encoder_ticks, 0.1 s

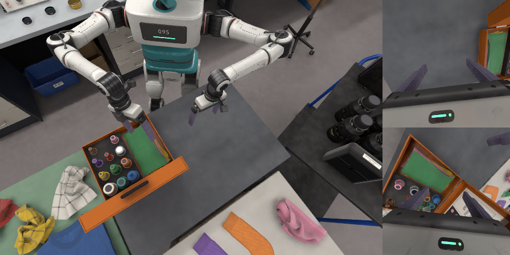R joints 103 25 -88 81 -85 77 -99, 584 -47 1068, 29 27 -92, 35 86 36, 110. L joints 116 51 -108 109 -74 80 -88, 452 210 1012, 9 -11 -99, 60 -79 14, 128. Torso joints 363. Base. Camera 863 147 1849, -39 1 -92, -8 100 5
3218,2331,1051,2965,1081,2923,923,110,3372,2633,819,3287,1203,2953,1043,128,363,0,0,2048

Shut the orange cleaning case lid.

3215,2342,1055,2955,1060,2835,1119,110,3371,2634,818,3288,1202,2952,1043,128,364,0,0,2048
